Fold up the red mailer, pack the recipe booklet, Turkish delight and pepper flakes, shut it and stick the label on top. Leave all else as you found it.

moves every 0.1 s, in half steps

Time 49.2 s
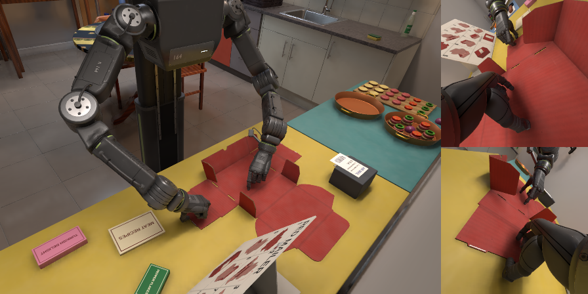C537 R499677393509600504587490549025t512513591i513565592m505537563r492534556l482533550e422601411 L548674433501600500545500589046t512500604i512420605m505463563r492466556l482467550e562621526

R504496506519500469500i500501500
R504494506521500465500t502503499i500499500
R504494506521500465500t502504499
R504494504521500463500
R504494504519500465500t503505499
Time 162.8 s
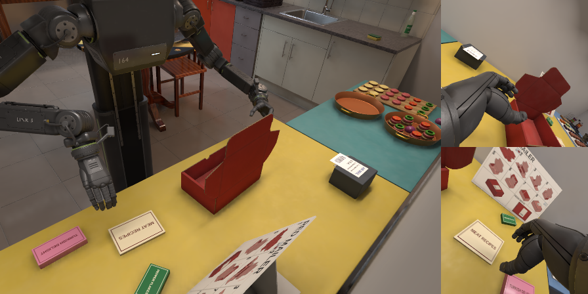C537 R440643378502600498560497420053t513506604i518572605m504572605r489573602l477574591e352597409 L551637482443508418418500557039t512487605i518435605m504434606r490434602l477432592e502616576

hold
hold
hold
L492496498
hold
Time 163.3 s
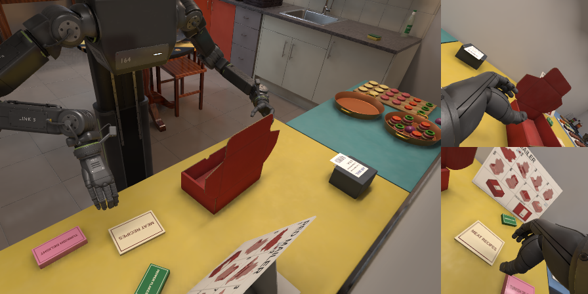C537 R442643378502600497560497420053t513506604i518572605m504572605r489573602l477574591e352597409 L552637482443507418418499557039t512487605i518435605m504434606r490434602l477432592e502616576

hold
hold
hold
R526514497t500495500i500505500m500505500r500505500l500504499
R550532492t500490500i500511500m500511500r500510500l500508497
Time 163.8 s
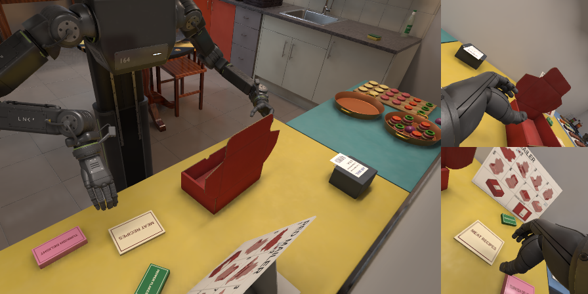C537 R442643378502600497560497420054t513506605i518573605m504573605r489573602l477575591e352598409 L552637482443507418418499557039t512487605i518435605m504434606r490434602l477432592e502616576

R572548490t500488500i500512500m500512500r500511500l500509496
R580556492m500509500r500509500l500507497
R578562494l500503499
R570564496i500501500
R548550499l499500500
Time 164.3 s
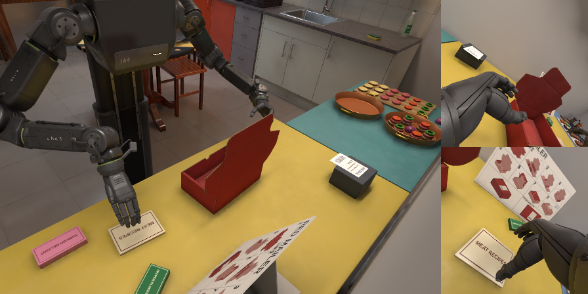C537 R457654376501600498560498420079t513494604i518585605m504585605r489586602l477584588e367612410 L552637482443507418418499557039t512487605i518435605m504434606r490434602l477432592e502616576

Rl500501500
hold
hold
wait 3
R498498500
R498498498
